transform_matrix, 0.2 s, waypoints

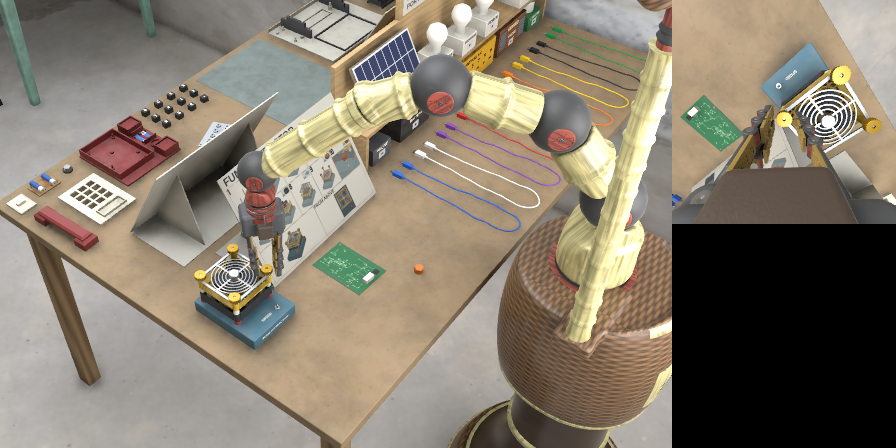R 625 381 938, -1 0 -100, 61 79 -1, 32. Base. Camera -287 1284 2323, 44 -56 -70, -79 -62 0
matrix: -0.790 0.613 -0.005 0.625 0.613 0.790 -0.004 0.381 0.002 -0.006 -1.000 0.938; gripper: 0.032
base: 0.000 0.000 0.000

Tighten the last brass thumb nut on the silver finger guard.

matrix: -0.985 0.175 0.001 0.625 0.175 0.985 0.000 0.381 -0.002 0.000 -1.000 0.937
